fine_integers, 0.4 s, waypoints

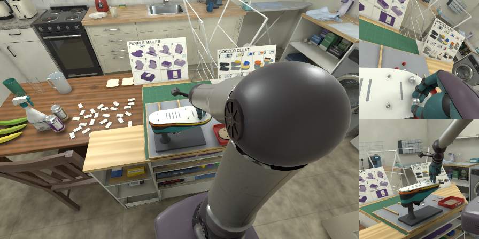R 453 -117 229, 0 1 -100, 74 -67 -1, 10, tips 14 35 124, 24 60 125, 6 59 125, -10 42 56, -22 41 51. Base. Camera 15 129 770, 62 -20 -76, -31 -95 0
45318,-11675,22910,-28603,-12716,-2,972,1437,3487,12420,2408,6026,12546,634,5893,12509,-1036,4189,5627,-2177,4145,5142,0,0,0

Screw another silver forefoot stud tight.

45389,-11614,22985,-31408,-114,-2,0,1737,4655,12059,2297,5360,12277,608,5317,12273,-1058,4213,5606,-2135,4143,5131,4,20,5
